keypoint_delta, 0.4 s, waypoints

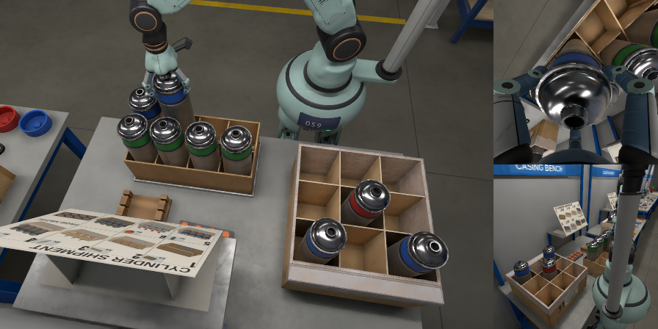R -237 712 653, 0 100 0, 11 0 -99, 90, tips 0 -55 147, 46 25 147, -45 24 147. Base. Camera 1083, 0 88 47, 100 0 0

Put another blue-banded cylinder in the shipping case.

R501579500500501486496501515t500521498i469484492m531484492
